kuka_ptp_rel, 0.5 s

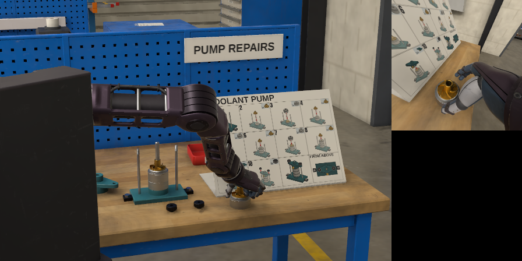R joints 88 133 -134 82 18 -22 148, -8 -708 43, 43 -25 -87, -51 -86 0, 70, tips 13 -2 104, 20 81 106, 5 80 105, -9 34 55, -18 33 50. Torso joints 677. Base. Camera -1015 493 712, 67 -68 -30, -71 -70 0

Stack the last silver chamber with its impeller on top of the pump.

PTP_REL {A1 6.44, A2 -1.04, A3 -3.01, A4 -4.01, A5 0.58, A6 -0.26, A7 -3.34}
GRIP(54.0)
SET_thumb({thumb_x 0.6, thumb_y 10.0, thumb_z 0.0})
SET_index({index_x 0.0, index_y -4.6, index_z 0.0})
SET_middle({middle_x 0.0, middle_y -9.3, middle_z 0.0})
